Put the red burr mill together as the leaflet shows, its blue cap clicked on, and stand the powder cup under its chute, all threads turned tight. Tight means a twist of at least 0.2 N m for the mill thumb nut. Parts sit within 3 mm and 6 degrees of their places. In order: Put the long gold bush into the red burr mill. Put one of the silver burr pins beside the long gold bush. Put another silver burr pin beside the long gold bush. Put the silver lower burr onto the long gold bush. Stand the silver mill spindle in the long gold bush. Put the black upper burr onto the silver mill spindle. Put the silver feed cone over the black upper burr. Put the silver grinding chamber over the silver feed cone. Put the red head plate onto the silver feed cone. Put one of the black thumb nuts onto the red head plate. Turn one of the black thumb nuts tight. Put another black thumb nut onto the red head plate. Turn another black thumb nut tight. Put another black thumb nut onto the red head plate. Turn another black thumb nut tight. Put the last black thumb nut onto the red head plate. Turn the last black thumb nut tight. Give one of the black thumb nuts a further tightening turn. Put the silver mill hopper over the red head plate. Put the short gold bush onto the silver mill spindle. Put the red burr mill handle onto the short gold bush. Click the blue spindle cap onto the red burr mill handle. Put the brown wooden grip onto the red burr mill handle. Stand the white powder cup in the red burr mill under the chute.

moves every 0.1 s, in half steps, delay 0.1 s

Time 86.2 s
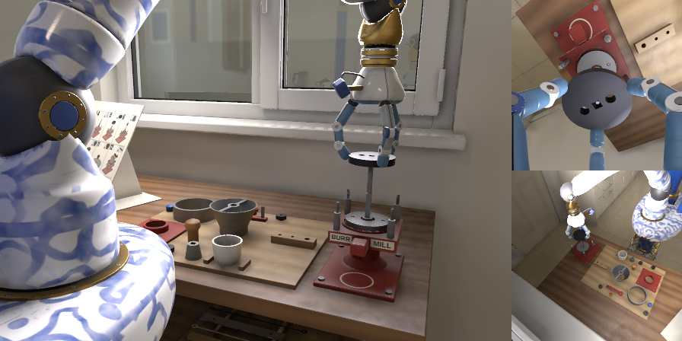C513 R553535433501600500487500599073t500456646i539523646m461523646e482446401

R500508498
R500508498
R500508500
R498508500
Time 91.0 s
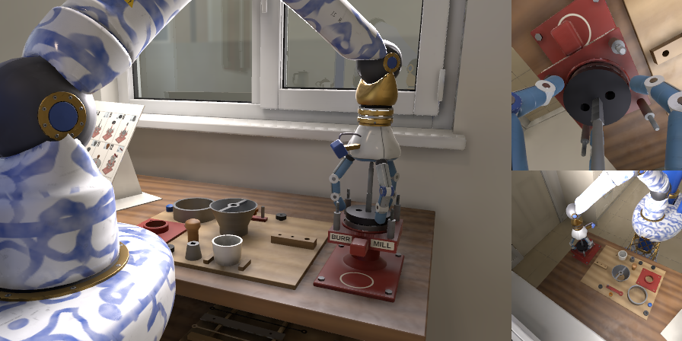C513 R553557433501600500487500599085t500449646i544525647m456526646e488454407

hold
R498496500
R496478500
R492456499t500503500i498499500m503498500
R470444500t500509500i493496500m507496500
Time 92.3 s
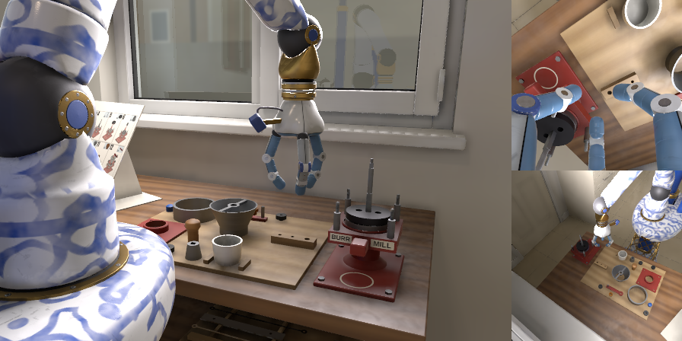C513 R515549434501600501487499599038t500473646i523513646m476513646e461436396

R394536502t500510497i487493495m512493496
R396540504t500501501i499500501m501500501
R398542504t500503499i497498499m504498499
R402542504t500495502i506503503m495503502
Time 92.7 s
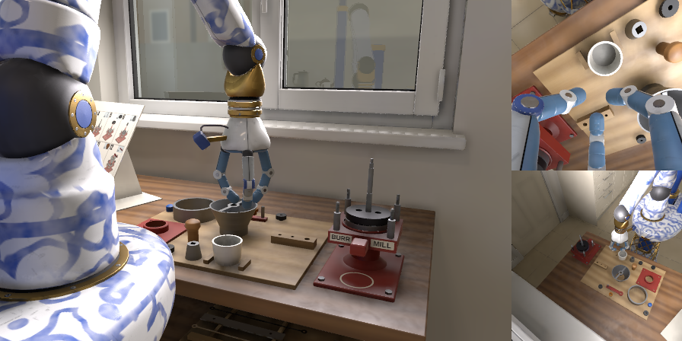C513 R492557435501600500486500599027t500477645i518510645m481511645e454434396

R408544501
R430538502
R454528502t500499500
R476514500
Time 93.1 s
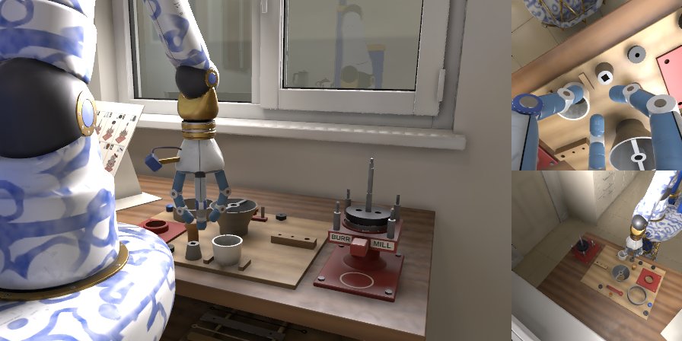C513 R474566436501600500486500599035t500474647i522512647m478513646e449436399

R492504501
hold
hold
R502514500
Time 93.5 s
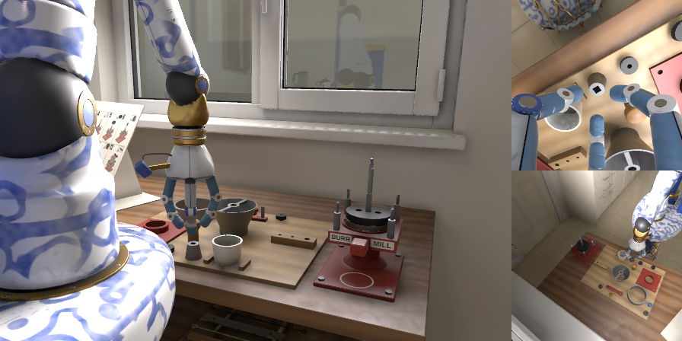C513 R472567436500600500486500599036t500474646i522513647m478513646e449436400

R502530500500502500500
R502538502
R500536500
R500528498
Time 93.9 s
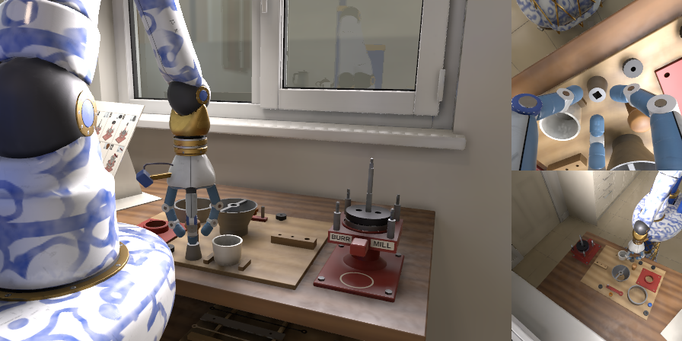C513 R473574436500600500487500599036t500474646i522513647m478513646e451440406

R500520498
R500510500
hold
hold
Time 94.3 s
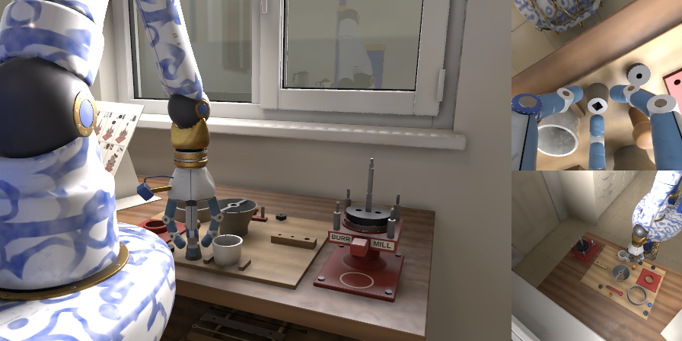C513 R473577436500600500487500599036t500474646i522513647m478513646e453441408

Rt500502500i497499500m502499500
Rt500508500i492496500m506496500
Rt500511500i489494499m510494500
Rt500511500i490494499m510494500
Rt500505500i499499499m504498500
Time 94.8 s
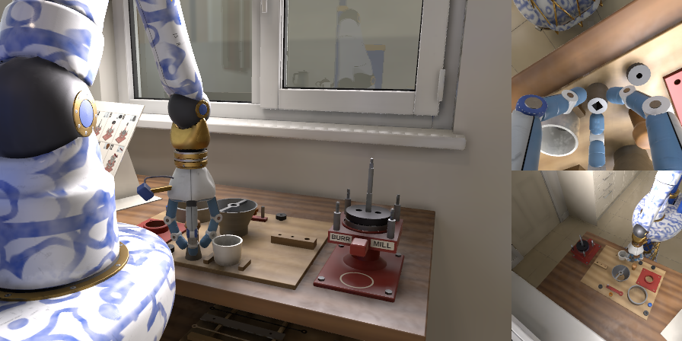C513 R473577436500600500487500599020t500482647i515509647m484509647e453441408

Rt500503498i494497497m505497497
Rt500509494i486492491m513492491
Rt500515491i478487486m520488486
Rt500516491m521488486
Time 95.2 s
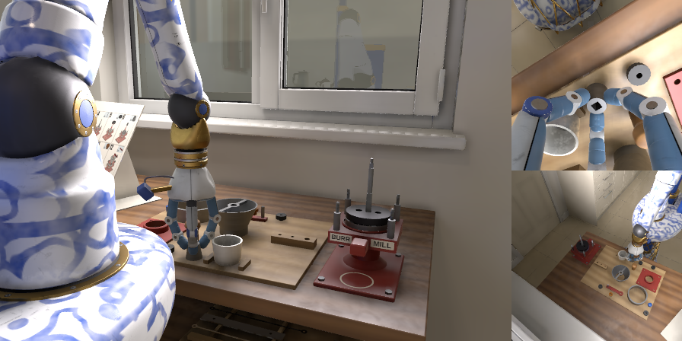C513 R473577436500600500487500599019t500483646i515508646m485509646e453441408

Rm520488488
hold
hold
R500476500
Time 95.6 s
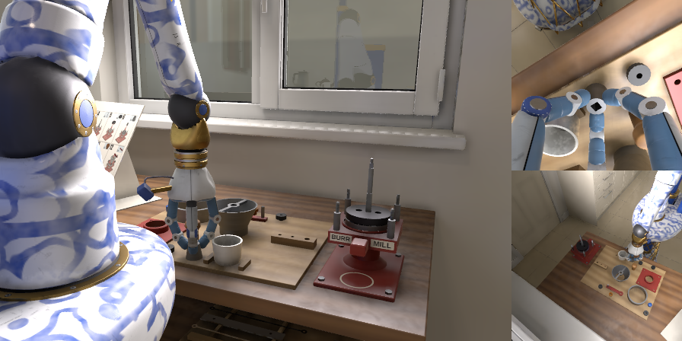C513 R473577436500600500487500599018t500483646i514508646m485509646e453441408

R504454500
R516442499e483472457
R536440499e493476458
R560438499500500500500e507478461
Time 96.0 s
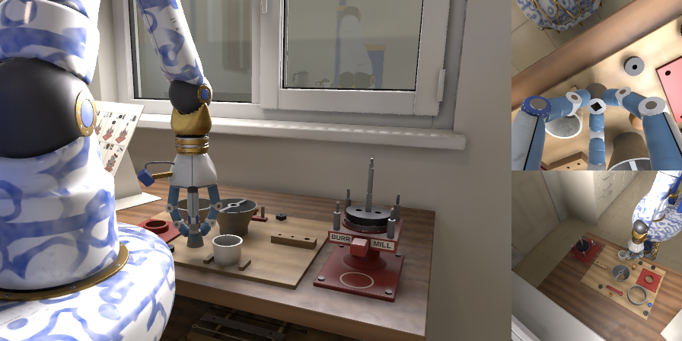C513 R475568436500600501487499599018t500483646i514508646m485509646e450436399

R580436498500502500500
R590436497500504500500
R592440497
R594440497500504498500i479490488m520488487
